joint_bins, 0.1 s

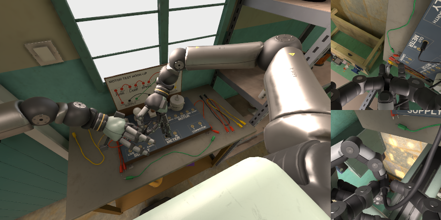R joints 99 48 -106 108 -51 52 -106, 404 -73 229, -50 64 -58, -20 -74 -64, 12, tips 0 -16 145, 23 103 129, 0 14 146, -23 103 129. L joints 95 39 -105 117 -31 25 10, 393 -58 215, -29 -74 -60, 90 1 -45, 5, tips 0 14 129, 23 -77 145, 0 -9 131, -23 -78 145. Torso joints 759. Base. Head -24 49. Camera 127 -32 662, 60 -27 -76, -41 -91 0

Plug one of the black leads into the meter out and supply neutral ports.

128 128 128 128 128 128 128 14 128 128 128 128 128 128 128 126 128 128 128 128 128 128 128 128 128 128 128 0 128 128 128 128 128 128 128 128 128 128 128 128 128 128 128 128 128 128
